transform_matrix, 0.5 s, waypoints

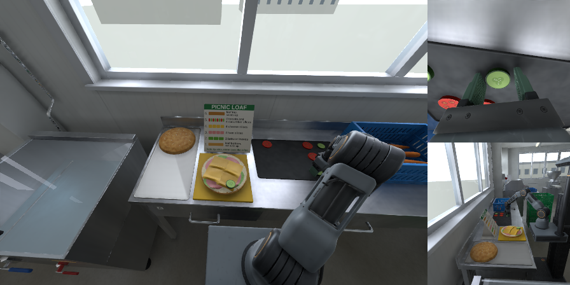R 452 -351 16, 0 0 -100, -31 95 0, 55. Base. Camera 20 170 648, 70 3 -72, 4 -100 0
matrix: -0.949 -0.314 0.002 0.452 -0.314 0.949 -0.001 -0.351 -0.002 -0.001 -1.000 0.016; gripper: 0.055
base: 0.000 0.000 0.000

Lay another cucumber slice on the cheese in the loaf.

matrix: -0.950 -0.314 0.001 0.452 -0.314 0.950 0.000 -0.351 -0.001 0.000 -1.000 0.016; gripper: 0.040
